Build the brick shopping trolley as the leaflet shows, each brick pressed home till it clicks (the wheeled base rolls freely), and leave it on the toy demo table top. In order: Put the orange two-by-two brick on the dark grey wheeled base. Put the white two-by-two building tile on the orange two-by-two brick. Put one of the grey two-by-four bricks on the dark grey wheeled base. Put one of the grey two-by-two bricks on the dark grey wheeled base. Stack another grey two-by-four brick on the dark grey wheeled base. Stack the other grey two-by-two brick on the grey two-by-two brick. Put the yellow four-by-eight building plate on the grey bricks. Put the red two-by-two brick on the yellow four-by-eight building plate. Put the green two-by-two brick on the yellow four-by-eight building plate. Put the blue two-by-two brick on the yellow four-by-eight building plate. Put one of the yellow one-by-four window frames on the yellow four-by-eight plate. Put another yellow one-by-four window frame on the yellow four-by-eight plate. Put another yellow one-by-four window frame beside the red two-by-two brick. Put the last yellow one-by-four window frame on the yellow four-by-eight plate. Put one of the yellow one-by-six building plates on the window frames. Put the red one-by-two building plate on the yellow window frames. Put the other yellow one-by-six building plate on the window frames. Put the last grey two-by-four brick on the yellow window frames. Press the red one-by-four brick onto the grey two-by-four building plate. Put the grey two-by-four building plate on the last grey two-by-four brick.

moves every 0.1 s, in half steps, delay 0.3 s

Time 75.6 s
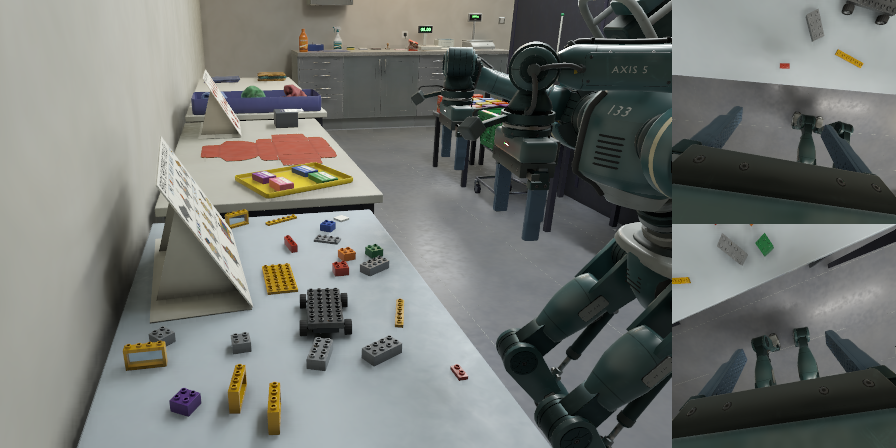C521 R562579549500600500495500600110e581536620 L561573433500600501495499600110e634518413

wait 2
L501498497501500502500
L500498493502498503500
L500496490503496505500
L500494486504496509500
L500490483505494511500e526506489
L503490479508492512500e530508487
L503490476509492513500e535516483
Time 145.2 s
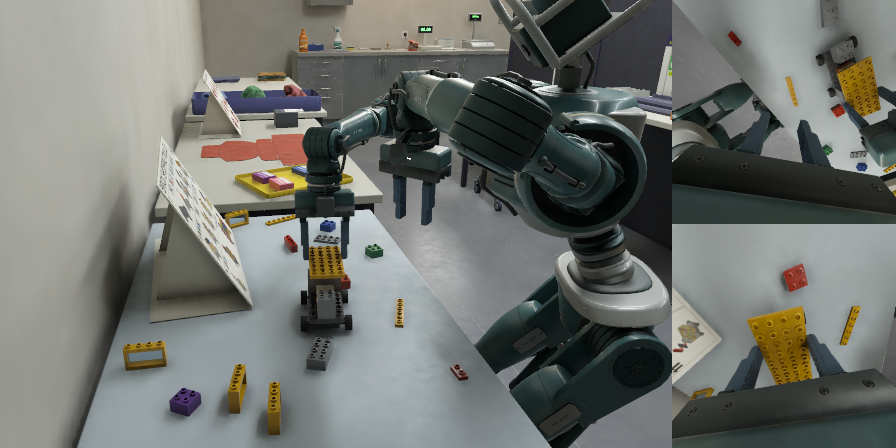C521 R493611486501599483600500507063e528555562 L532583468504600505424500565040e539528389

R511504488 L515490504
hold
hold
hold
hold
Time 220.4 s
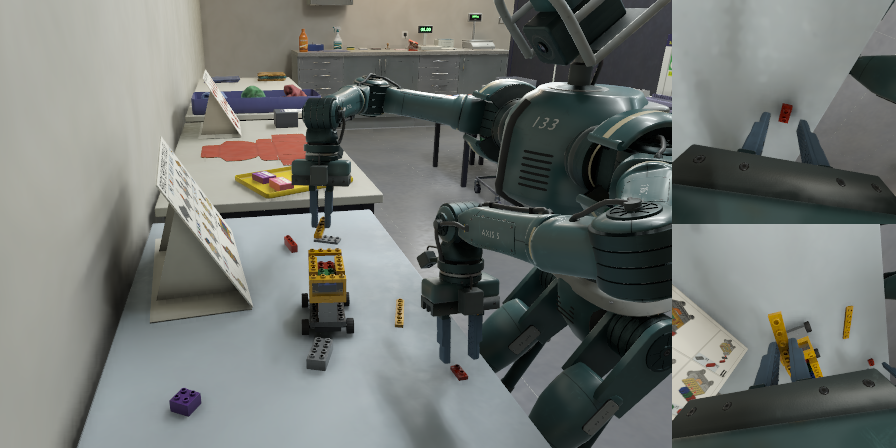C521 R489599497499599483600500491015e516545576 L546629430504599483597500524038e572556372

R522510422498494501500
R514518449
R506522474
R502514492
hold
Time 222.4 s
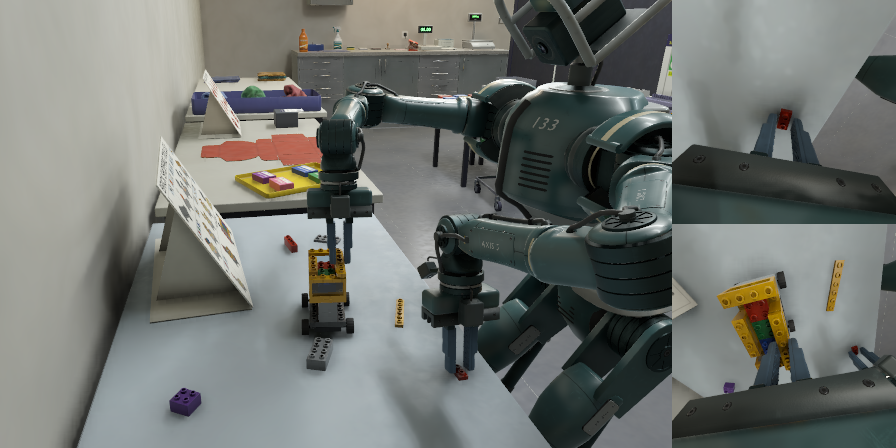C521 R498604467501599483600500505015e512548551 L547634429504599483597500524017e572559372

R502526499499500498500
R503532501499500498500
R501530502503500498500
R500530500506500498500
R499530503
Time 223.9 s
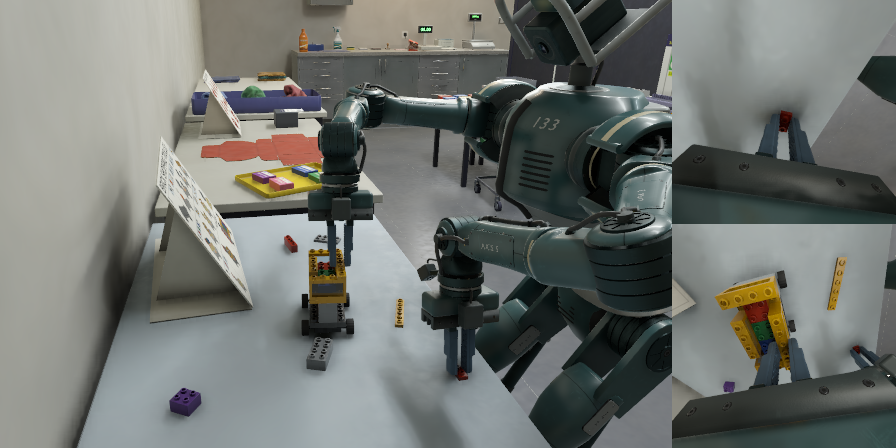C521 R498605467500598482600501505015e512548551 L547634429504598483597500524014e572559372

hold
R500498500
R500486500
R503470501500496500500
R519462506503478501500
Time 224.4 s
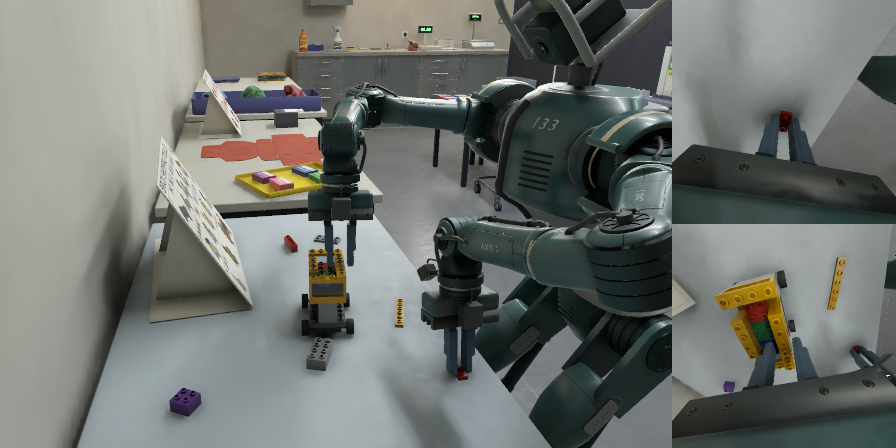C521 R498605467500598482600501505025e512548551 L547634429504598483597500524014e572559372

R538464513506454501514
R546476517508432502500e503482501
R546490517509416503500
R547500516509408506500
R546508517509406506500
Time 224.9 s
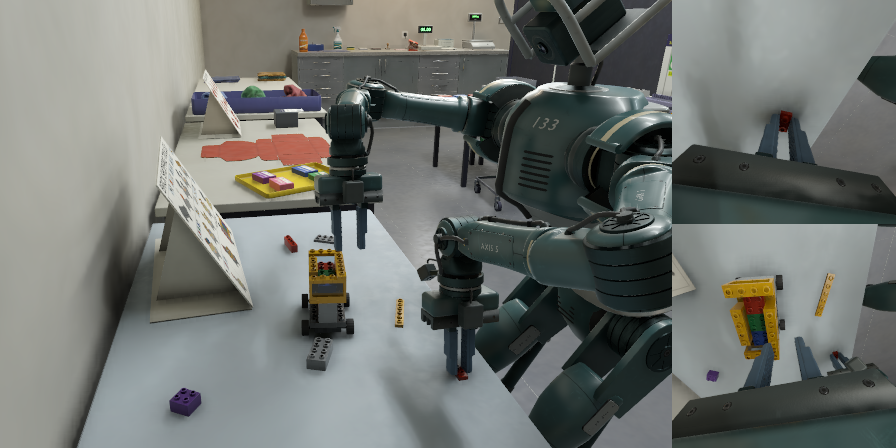C521 R503597469503599485596501528035e512545551 L547634429504598483597500524014e572559372

R541516518508408509500
R536524514506410508500
R531532513504410509500
R527538511502408511500
R522540507500408510500e498514504
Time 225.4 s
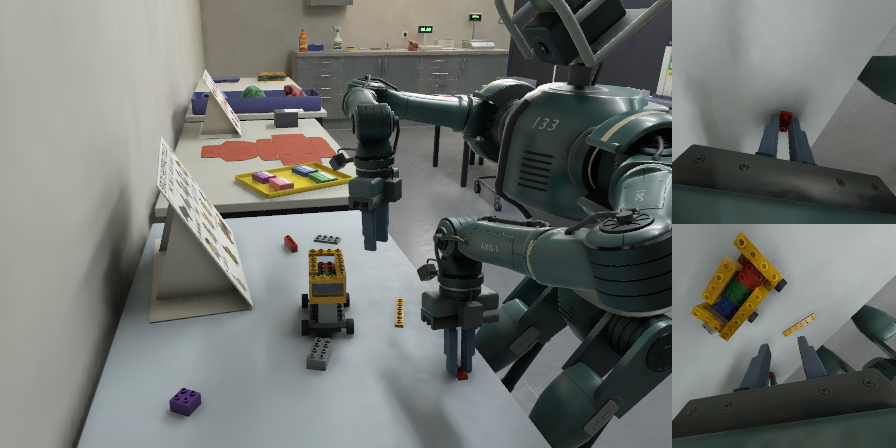C521 R515598473504600497542501591039e512544550 L547634429504598483597500524014e572559372

R518542505497408509500e498514508
R515544504495410511500
R514546503494410509500 L500500500
R513546501493408507500 L498492501
R512546499490408507500 L494480502500498500500
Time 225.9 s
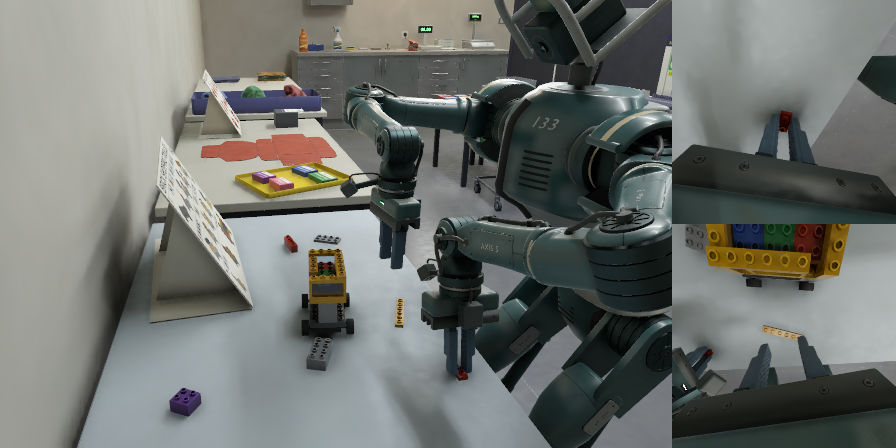C521 R522609475495600497459500591039e512548551 L547634429504598483597500524014e572559372

R512550499490412507500 L480466509500494500500
R509554499491422504500 L464454518500486500500
R504548499494448502500 L449444525500468500500
R503536501497476499500 L440436529500448500500e457464529
R501520502498494501500 L437432531500438500500
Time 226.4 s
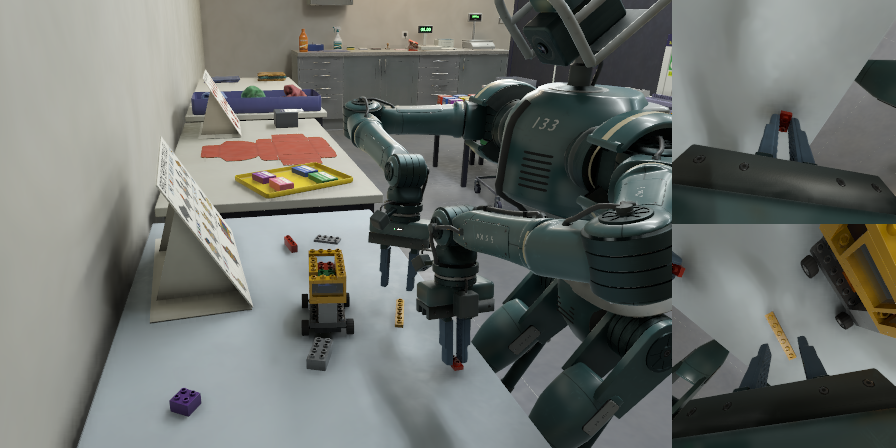C521 R525622475495599485405500531039e511556556 L544629431505599483596500527014e571557372

R500506500 L435432532501434502500
L434432535501434502500
L431434537501434502500
L431438540501434502500
L430444543500432500500
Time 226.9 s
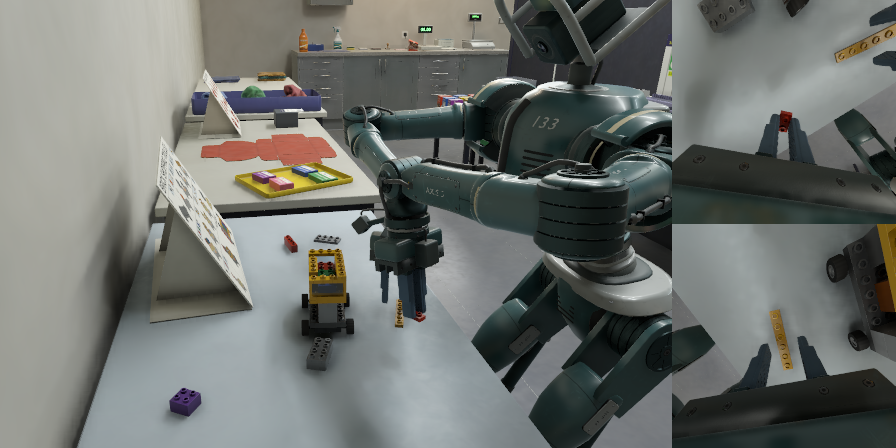C521 R525629476497598483401500514039e512561558 L529614438512598487574500567014e560549381

L428464547500434500500e459478557
L425486549501440502500
L425502542501452502500
L429512531501468502500
L448514519501484502500
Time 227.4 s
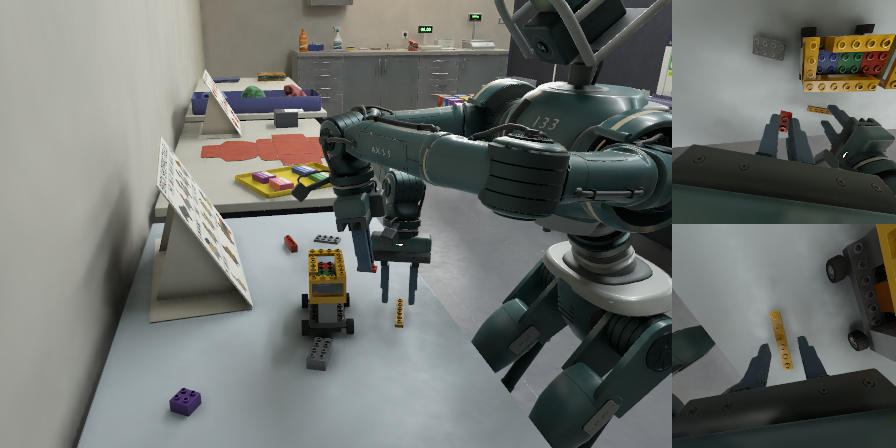C521 R525629475497598483401500514039e512561557 L510598449518598496521500598014e549543394

L466512511
L483506504
L496502501498500501500
hold
hold
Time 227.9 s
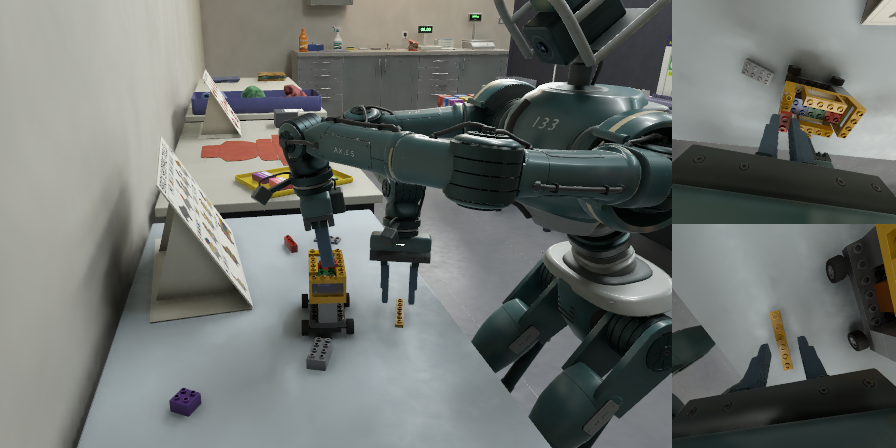C521 R525629475497598483401500514039e512561557 L493600457518598501495500600014e541545407

hold
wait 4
R503512501 L500508500
R506522498500500500487 L500516500
R503528498 L500518500502500499500
R502524499500498500462 L500518500
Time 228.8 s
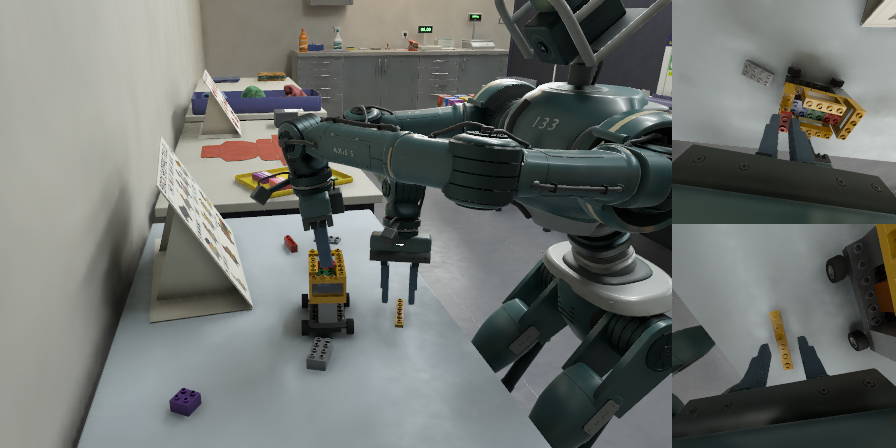C521 R525629475497598483401500514039e512561558 L493600457517599501495500600014e541545407

R500516500 L498516501
L500512500
R500502500 L500506500
L502506499
L500506500499500496500
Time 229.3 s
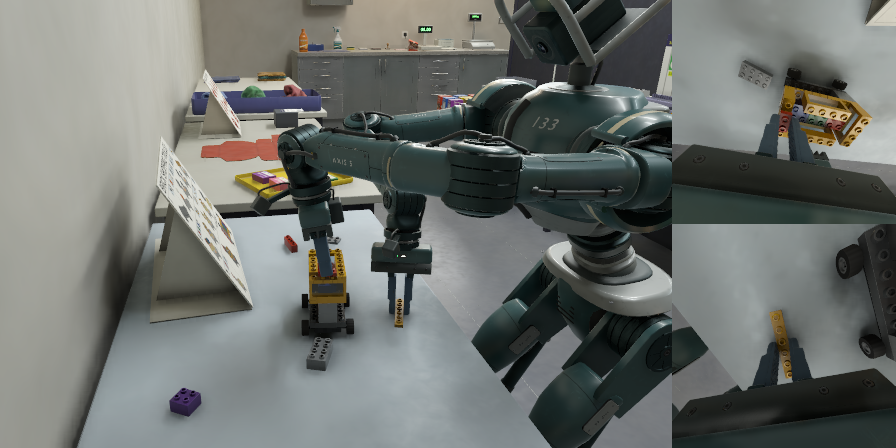C521 R526634475498598483401500513015e512564557 L493605457518598501495500600014e540547407

L500508500500502493500
L501508502499502503500
L500508500499500513500e511494480
L502508499500500507500e505496489
L502510499499500496500e499502503
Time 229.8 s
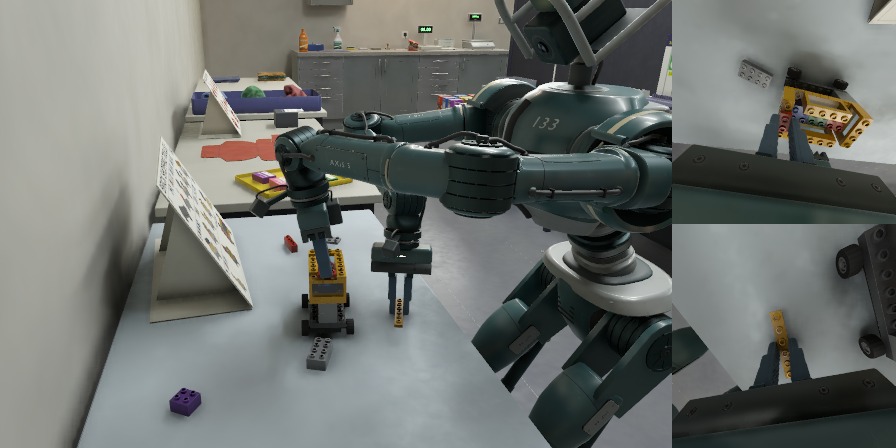C521 R526634475497598483401500513015e512564557 L493605457520598501495500600014e540548408

Le496504508
L500508500501500497500
hold
hold
hold
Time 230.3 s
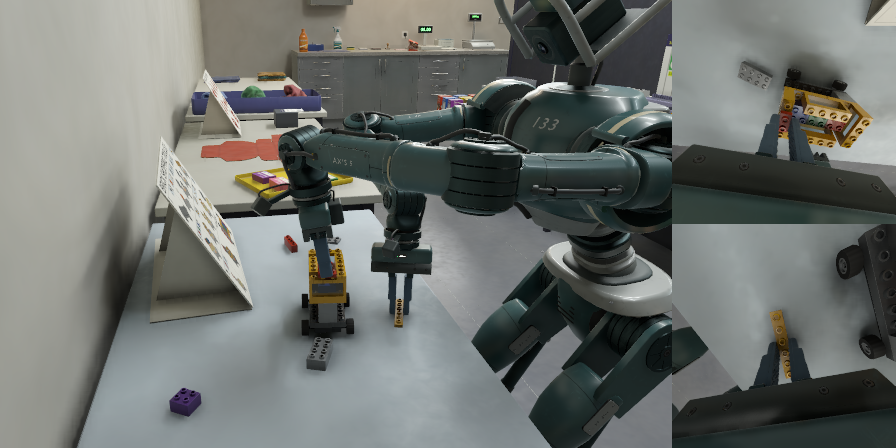C521 R526634475498598483401500513015e512564557 L493605457517598501495500600014e540547407

L500502500
L502496499
L502494499
L500494500
hold
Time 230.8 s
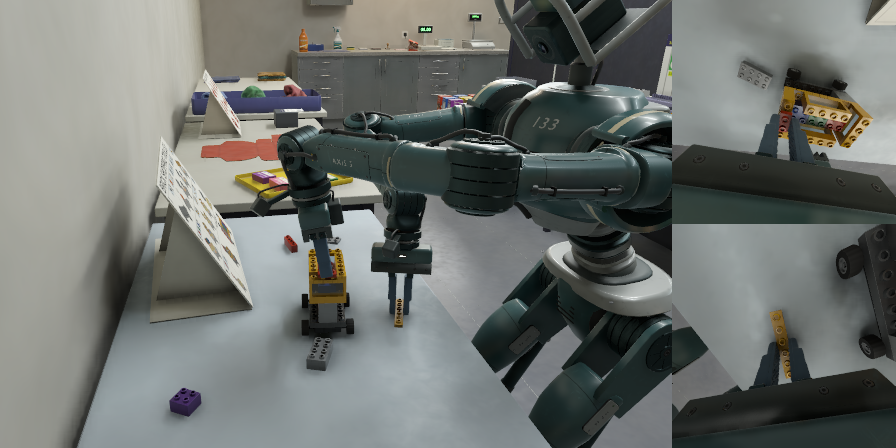C521 R526634475498598483401500513015e512564557 L493605457518598501495500600014e540547407

L500502500
L500506500
L500508500
L500506500
L500504500502500499500
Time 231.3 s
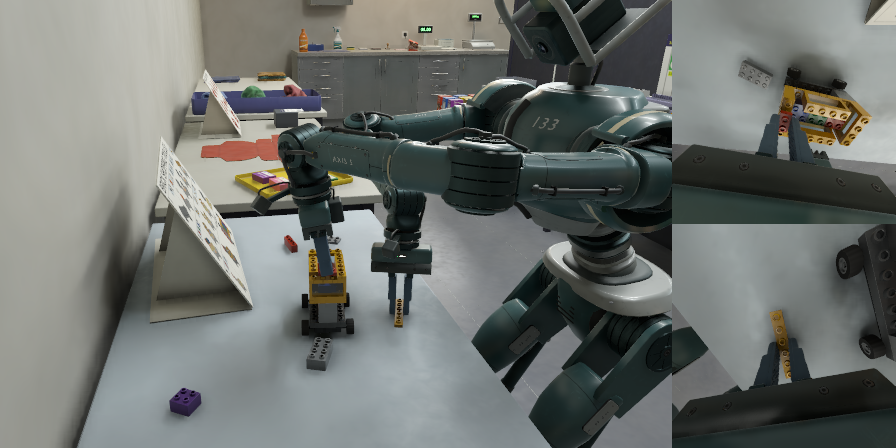C521 R526634475498598483401500513015e512564557 L493604457518598501495500600014e540547407

L500504500501500494500
L500504500500500493500
L500504500499500503500
L500504500499500513500
L500504500500500507500
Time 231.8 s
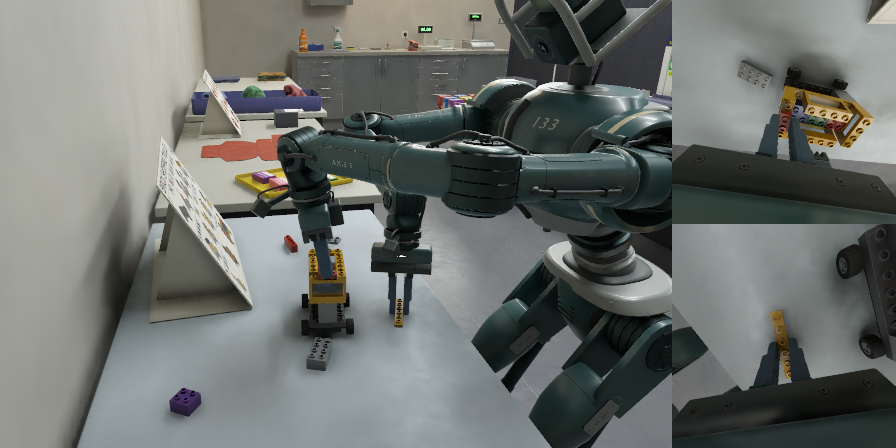C521 R526634475497598483401500513015e512564557 L493605457519598502495499600014e540548408

L500504500501500497500
L500504500501500494500
hold
hold
hold
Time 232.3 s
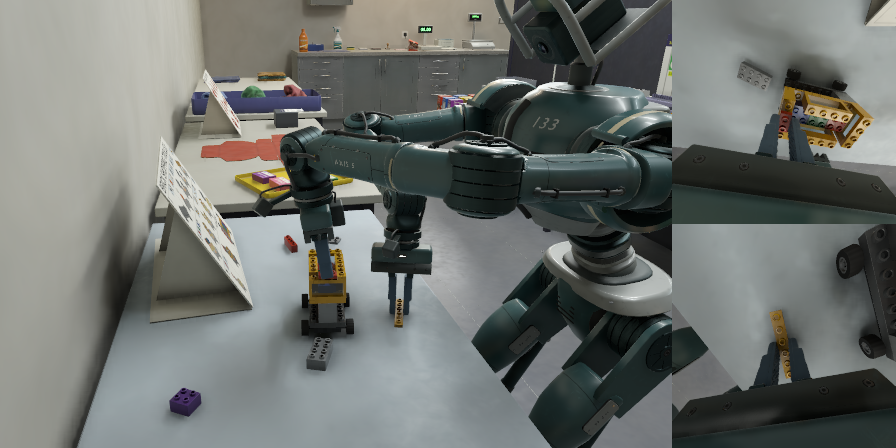C521 R526634475498598483401500513015e512564557 L493606457517599502495499600014e541547407

L501512502499500498500
L503520501
L502520499500500500500
L501518497501500504500
L502518499499500503500
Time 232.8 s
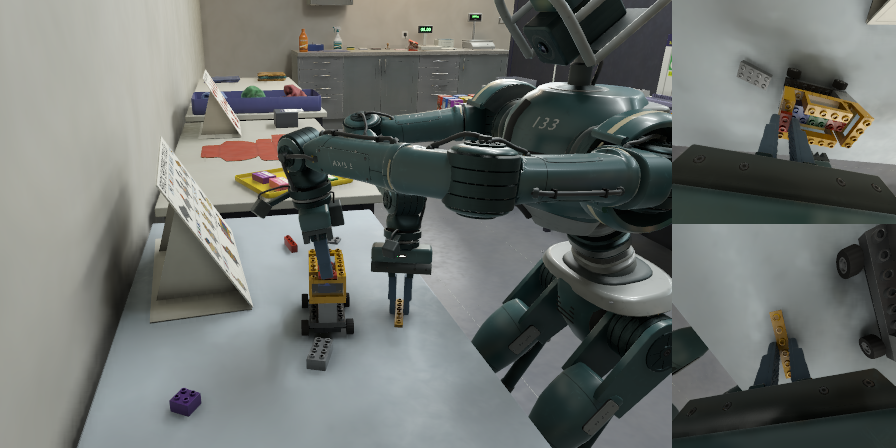C521 R526634475497598483401500513015e512564557 L493606457518598502495499600014e540548407

L502518499499500498500
hold
hold
hold
L502514499
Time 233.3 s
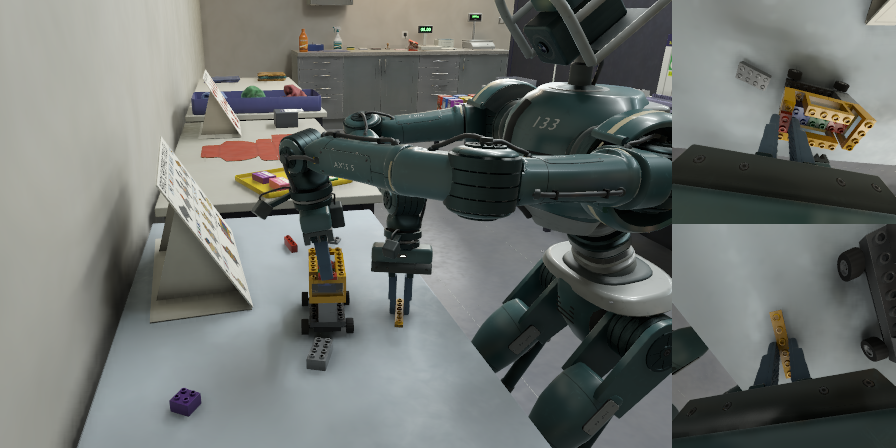C521 R526634475497598483401500513015e512564557 L493606457517599503495498600014e540548406

L500508500
L500504500500500500500
L500500500500500500510
hold
hold
